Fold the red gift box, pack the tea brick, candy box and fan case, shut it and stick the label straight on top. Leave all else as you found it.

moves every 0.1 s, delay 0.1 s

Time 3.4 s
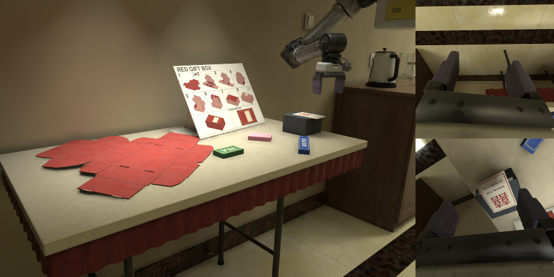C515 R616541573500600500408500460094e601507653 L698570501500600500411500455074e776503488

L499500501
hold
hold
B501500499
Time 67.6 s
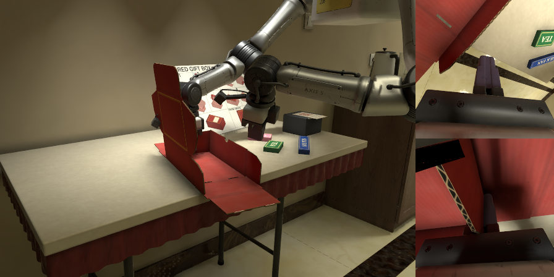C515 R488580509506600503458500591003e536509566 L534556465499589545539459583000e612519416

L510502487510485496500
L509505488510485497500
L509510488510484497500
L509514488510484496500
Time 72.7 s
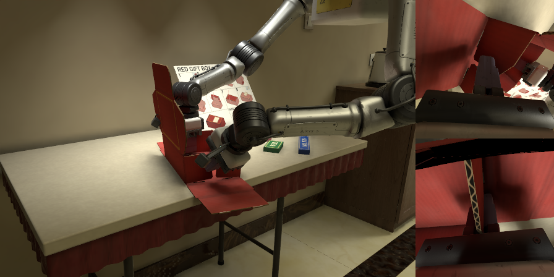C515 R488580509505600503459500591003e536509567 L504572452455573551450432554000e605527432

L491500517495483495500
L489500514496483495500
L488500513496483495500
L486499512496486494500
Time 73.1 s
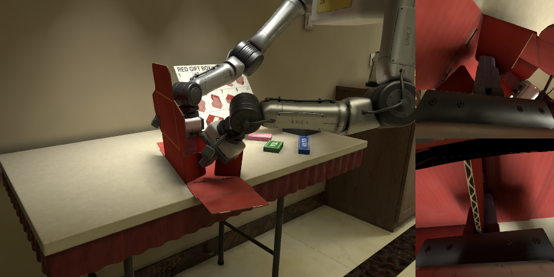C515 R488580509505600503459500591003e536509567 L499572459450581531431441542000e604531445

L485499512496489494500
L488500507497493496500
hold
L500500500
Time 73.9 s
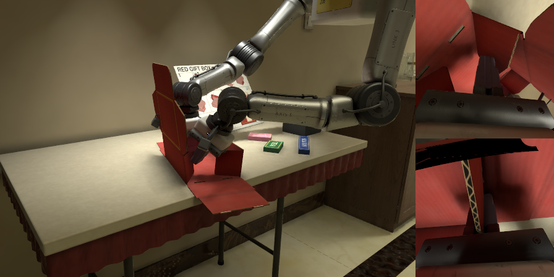C515 R488580509505600503459500591003e536509566 L494572463452584526426446539000e598531449

L506499487503518505500
L507499487504519505500
L507498484505518505500
L508498480505518505500
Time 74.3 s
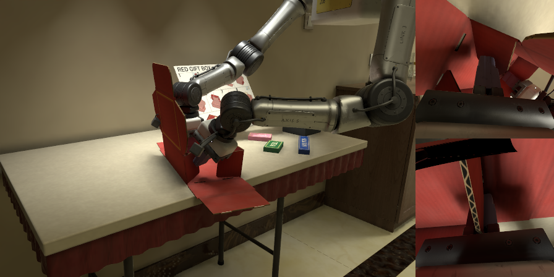C515 R488580509505600503459500591003e536509567 L497571457455579542442438553000e599528438

L511499473506518506500
L514498466507516506500
L521497460506512504500
L528496457504506503500
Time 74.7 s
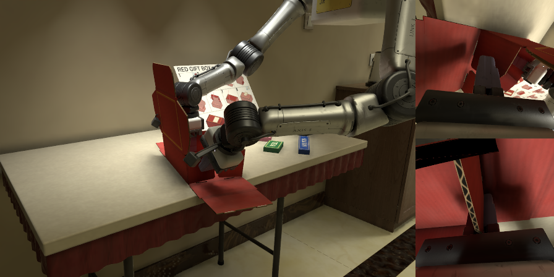C515 R488580509505600503459500591003e536509567 L503570443461571559460429559000e601524426

L537497460502498501500e535496484
L543498466500491499500
L547498470498487498500
L548497470498485498500
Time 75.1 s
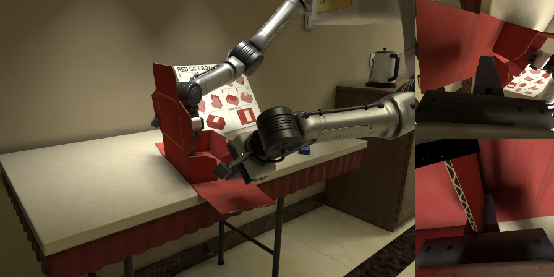C515 R487580509505600503459500591003e536509567 L518569430456570556457429555000e614523422

L548497470498485498500
L544498473498486498500
L528498483498491499500
L510500494
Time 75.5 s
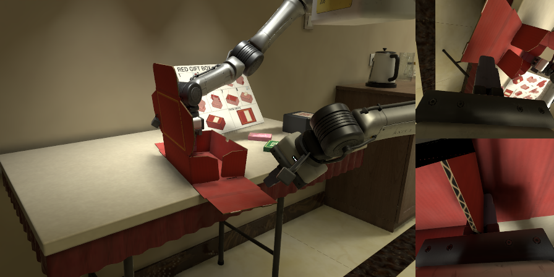C515 R488580509505600503459500591003e536509567 L537568418448573544444432547000e636519420

hold
hold
hold
hold
hold
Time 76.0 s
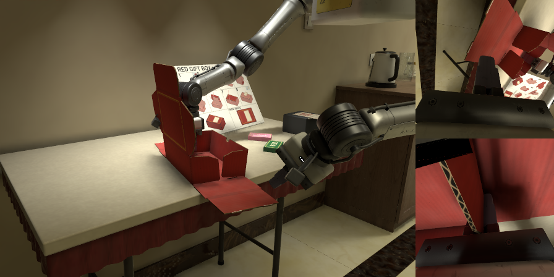C515 R488580509505600503459500591003e536509567 L537568417447573543444432547000e639518420

L499500500
hold
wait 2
R501500500497500498500 L512509503500497500500
R500499501495500497500 L521519505500494500500
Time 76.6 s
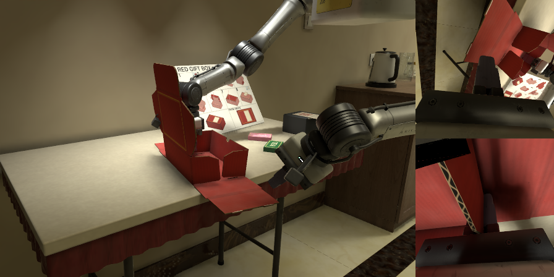C515 R488580509506600502459500591003e536509567 L537568417447573543443432547000e640519421

R501499502493500496500 L520530504
R500500502493500497500 L508533501500498500500
R498500500494500497500 L491522506
R499499500496500498500 L479508515
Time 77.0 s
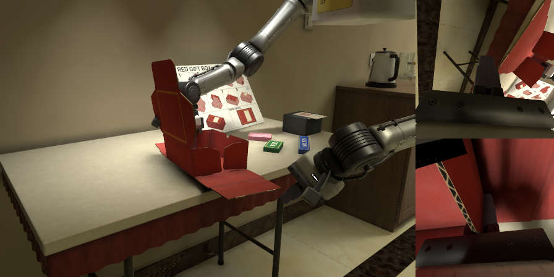C515 R488580509510599494458509590003e536510569 L544579419445573540441432543000e643520425

R500500500497500499500 L473501519
R500500500499500499500 L475498519
R500500499502500500500 L484483516500502500500
R500500498505501502500 L492467513500504500500
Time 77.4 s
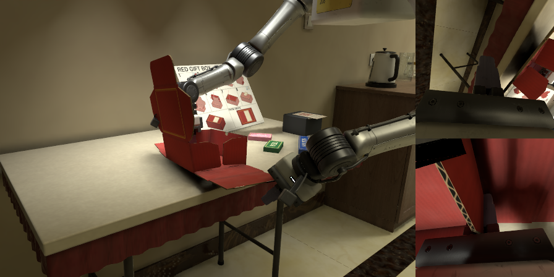C515 R488580509512599491459513590003e536510570 L533580427445573540441432543000e635524428

R501500498506501503500 L492461511500509500500
R501500499506500503500 L487463514500514499500
R499502500506500503500 L481466519500516500500
R499503500506500503500 L479469523500515500500e472499490
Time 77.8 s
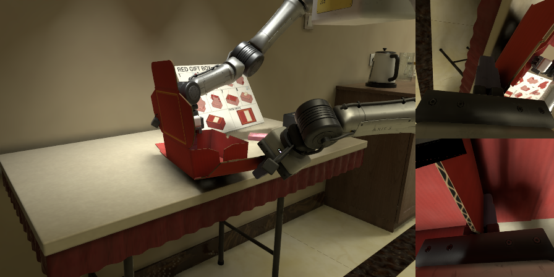C515 R488580509509600498459506591003e536510568 L530566431451574546446432551000e632522423

L479474526500515500500
R501502501502499500500 L477478530500515500500
L476484532500515499500
L476490534500514499500
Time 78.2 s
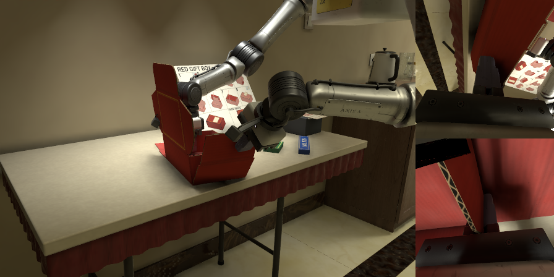C515 R488580508506600502459500591003e536509566 L519554444464574557461433563000e615522420

L478495536500511500500
L481499535500507500500
L488501522500503500500
L496501508
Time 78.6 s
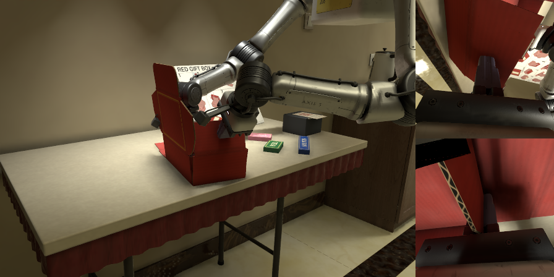C515 R488580508506600502459500591003e536509566 L510552458473574561469433568000e604523424

R502502500
L501500500
L500500501499500500540
L500503502493500497540
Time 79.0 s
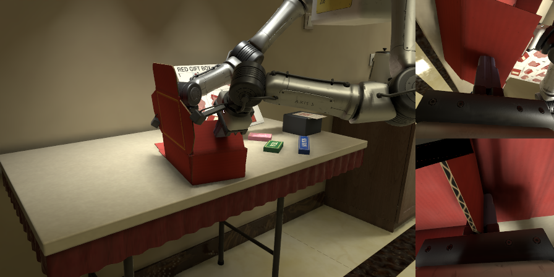C515 R487580509506600502459500591003e536509567 L510552459473575561470433568000e604523424

L499507502487500494540
L500509502483500492540
L500508500483500492540
L500508500483500493540
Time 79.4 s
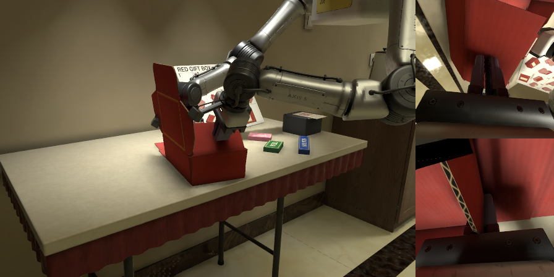C515 R487580509506600502459500591003e536509566 L510555459480587545465451579016e598522423

L500508500482500493540
L500509500482500492540
L501510500483500492540
L501512500484500493500
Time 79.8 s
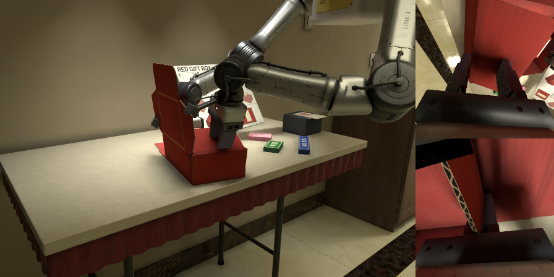C515 R487580509506600502459500591003e536509566 L510558459489596525461473588048e593521424

L500514501485500494500
L500518502488500495500
L500522502491500496500
L502523499
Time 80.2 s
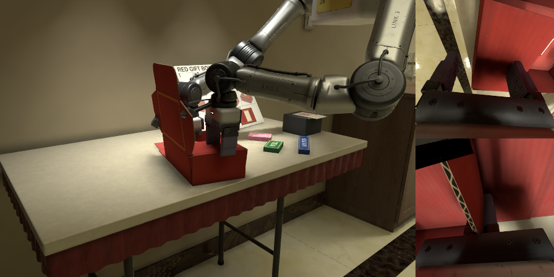C515 R487580509505600503459500591003e536509566 L510563459498600504460495591078e587520427

L503520496
L504513495
hold
hold
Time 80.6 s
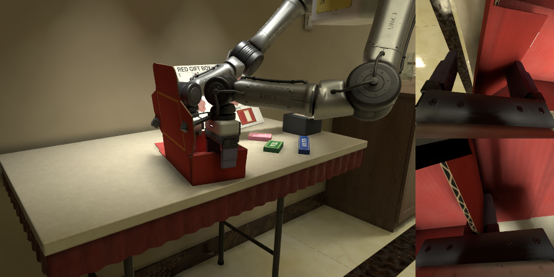C515 R487580509505600503459500591003e536509566 L510571458500600501459499591079e587521429

L501501500
L501503500499500499460
L500511502499500499460
L499518504499500500460
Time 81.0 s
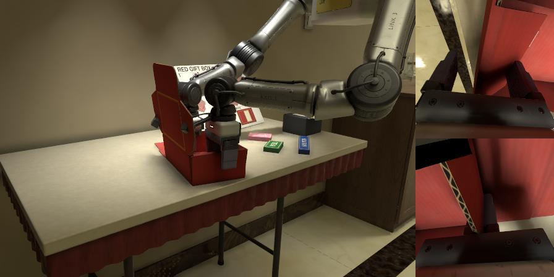C515 R487580509505600503459500591003e536509566 L510571458500600500459500591079e587521429

L500515501497500499500
L502508497495500497460
L503503494493500497460
L503501493492500497460
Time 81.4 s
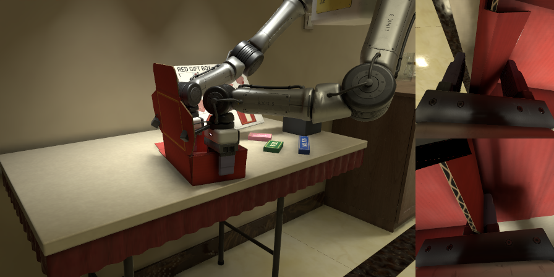C515 R488580509505600503459500591003e536509566 L510577458502600495460505591049e585522431

L503501493492500497460
L503501494493500497465
L502500497496500498500
hold
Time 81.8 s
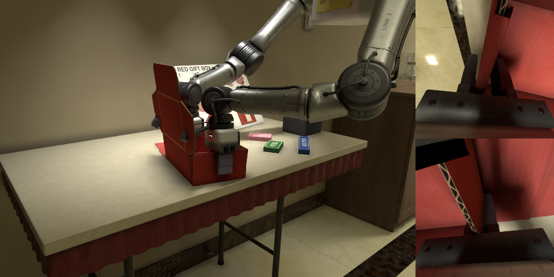C515 R488580508506600502459500591003e536509566 L511577456506599486460515590019e584521431

L501500501502500500500
L500499502506500502500
L500499503507499503500
L500499502507499503500
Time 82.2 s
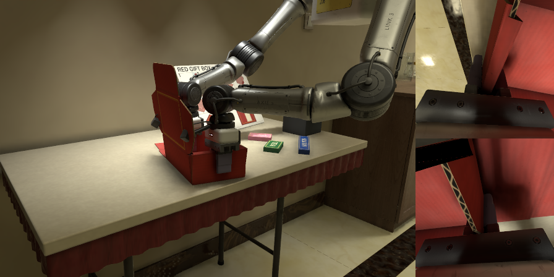C515 R488580509506600502459501591003e536509567 L511576456502600495460505592010e587522430

hold
L499498501501500500500
L499498501
hold
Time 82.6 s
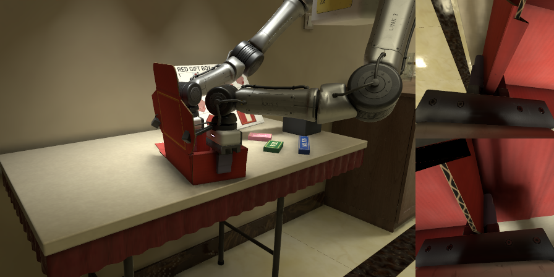C515 R488580509506600502459501591003e536509566 L511576456500600499460501591009e588522429

L500500501501500501509
L500506501
L500512501
L500516501
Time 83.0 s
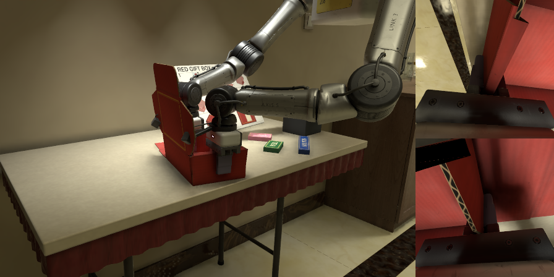C515 R488580509506600503459500591003e536509566 L511577456500600500460500592009e588522430

L501521501
L501517501500499500509
L501514502
L501508501
